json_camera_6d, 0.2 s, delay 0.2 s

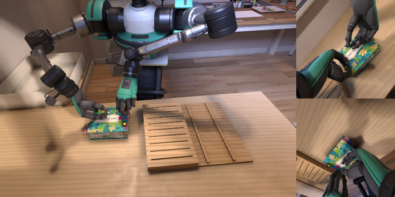R -173 55 706, 95 23 24, -32 74 59, 11, tips 15 34 125, 23 60 125, 6 60 125, -10 40 66, -21 39 60. L -96 42 751, 2 77 64, 28 -62 74, 22, tips 15 -28 124, 24 -65 125, 7 -65 125, -10 -40 66, -21 -40 59. Base. Camera 570, -3 -77 -64
{"right": {"position": [-0.173, 0.055, 0.706], "rotation": [0.041, 0.635, -0.772, -0.323, 0.739, 0.591], "gripper": 0.011, "thumb": [0.015, 0.034, 0.125], "index": [0.023, 0.060, 0.125], "middle": [0.006, 0.060, 0.125], "ring": [-0.010, 0.040, 0.066], "little": [-0.021, 0.039, 0.060]}, "left": {"position": [-0.096, 0.042, 0.751], "rotation": [-0.961, -0.159, 0.227, 0.276, -0.619, 0.735], "gripper": 0.022, "thumb": [0.015, -0.028, 0.124], "index": [0.024, -0.065, 0.125], "middle": [0.007, -0.065, 0.125], "ring": [-0.010, -0.040, 0.066], "little": [-0.021, -0.040, 0.059]}, "base": [0.000, 0.000, 0.000]}

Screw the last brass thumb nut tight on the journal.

{"right": {"position": [-0.173, 0.059, 0.710], "rotation": [0.042, 0.638, -0.769, -0.312, 0.739, 0.597], "gripper": 0.014, "thumb": [0.015, 0.034, 0.124], "index": [0.023, 0.060, 0.125], "middle": [0.007, 0.066, 0.126], "ring": [-0.010, 0.040, 0.066], "little": [-0.021, 0.039, 0.060]}, "left": {"position": [-0.096, 0.044, 0.750], "rotation": [-0.860, 0.347, -0.375, -0.509, -0.532, 0.676], "gripper": 0.022, "thumb": [0.015, -0.028, 0.124], "index": [0.024, -0.064, 0.125], "middle": [0.006, -0.065, 0.125], "ring": [-0.010, -0.040, 0.065], "little": [-0.021, -0.040, 0.059]}, "base": [0.000, 0.000, 0.000]}
